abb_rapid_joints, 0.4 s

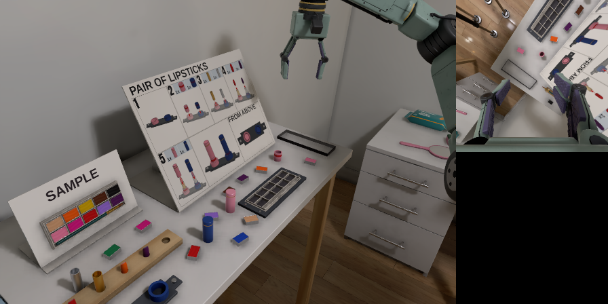R joints 61 120 -67 86 -56 110 -90, 677 -62 241, 0 5 -100, 78 62 3, 80. Torso joints 574. Base. Camera 273 775 529, 52 -68 -51, -78 -62 2
MoveAbsJ [61.3,120.3,-66.7,86.5,-56.1,110.2,-90.0], vmax, fine, tool0;
g_MoveTo 79.8;
Set_torso [574.1];
Set_base [0.0,0.0,0.0];

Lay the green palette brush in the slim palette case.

MoveAbsJ [58.2,121.0,-73.0,79.5,-57.3,107.8,-78.3], vmax, fine, tool0;
g_MoveTo 66.0;
Set_base [0.0,-0.1,0.0];
